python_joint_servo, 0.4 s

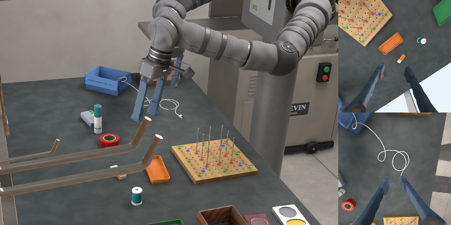R joints 67 4 -72 88 114 -132 29, 481 77 106, 0 0 -100, -99 -13 0, 32. L joints 71 46 -52 70 106 -118 3, 669 419 185, 20 -3 -98, 78 61 14, 62. Camera 1106 1764 899, -32 -84 -45, -94 33 5
right.servo_j([1.177, 0.062, -1.252, 1.534, 1.997, -2.304, 0.498])
right.gripper.move(0.032)
left.servo_j([1.232, 0.803, -0.906, 1.221, 1.855, -2.051, 0.051])
left.gripper.move(0.062)

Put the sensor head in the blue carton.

right.servo_j([1.085, -0.052, -1.256, 1.485, 1.889, -2.312, 0.225])
